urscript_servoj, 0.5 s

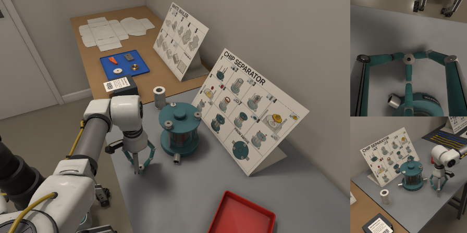R joints 88 59 -102 127 80 -79 1, 470 -229 16, -1 0 -100, 37 93 0, 22, tips 0 -18 198, 16 9 199, -14 8 198. Torso joints 373. Base. Camera 421 -658 705, 28 64 -72, 91 -41 -1
servoj([1.5402, 1.0266, -1.7831, 2.2109, 1.3923, -1.3849, 0.0116])
rq_move(223)
set_thumb([0.000, -0.018, 0.198])
set_index([0.016, 0.009, 0.199])
set_middle([-0.014, 0.008, 0.198])
set_torso([0.373])
set_base([0.000, 0.000, 0.0000])

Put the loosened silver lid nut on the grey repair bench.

servoj([1.5376, 1.0253, -1.7855, 2.2147, 1.3795, -1.3834, 0.0143])
rq_move(213)
set_thumb([0.000, -0.022, 0.199])
set_index([0.020, 0.011, 0.199])
set_middle([-0.016, 0.010, 0.199])
set_base([0.000, 0.000, -0.0002])
